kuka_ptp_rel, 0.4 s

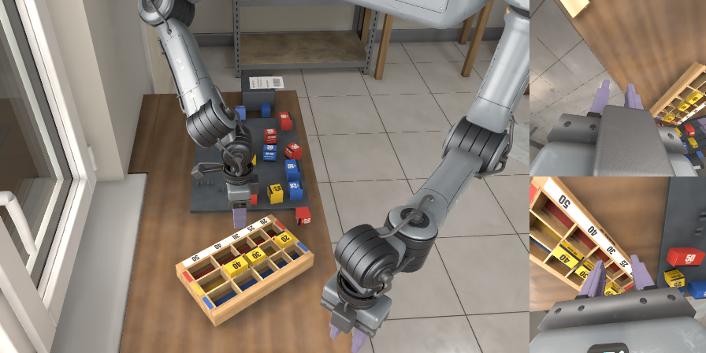R joints 40 38 -93 96 -55 -40 0, 294 -176 103, 0 0 -100, -70 -71 0, 45. L joints 5 -2 2 92 -21 -97 20, 460 213 204, 0 0 -100, 0 -100 0, 30. Torso joints 621. Base. Camera 895 374 946, -59 -46 -66, -63 78 1

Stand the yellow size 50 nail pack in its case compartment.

R: PTP_REL {A1 -13.00, A2 15.55, A3 2.17, A4 12.11, A5 14.37, A6 -5.70, A7 20.18}
L: PTP_REL {A1 0.02, A2 0.01, A3 -0.02, A4 -0.06, A5 0.01, A6 0.05, A7 0.01}
